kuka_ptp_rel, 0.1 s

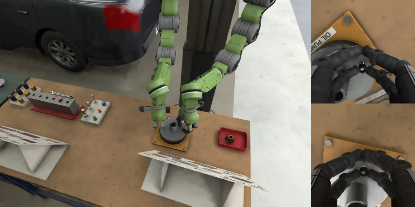R joints -7 10 24 73 129 135 -58, 534 -140 66, 0 0 -100, -97 -25 0, 0, tips 19 -7 146, 18 6 146, -18 13 147, -18 -12 147. L joints -25 12 29 62 47 -130 -57, 518 -3 66, 0 0 -100, 62 78 0, 0, tips 18 5 146, 18 -8 146, -18 -13 147, -18 12 147. Torso joints 845. Base. Camera 1067 32 885, -61 -21 -76, -28 96 -4

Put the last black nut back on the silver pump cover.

R: PTP_REL {A1 0.00, A2 -0.12, A3 -0.44, A4 0.74, A5 -0.29, A6 0.42, A7 5.24}
R: GRIP(0.1)
L: PTP_REL {A1 0.30, A2 0.85, A3 -0.75, A4 -0.32, A5 0.39, A6 -0.42, A7 -5.48}
L: GRIP(0.5)
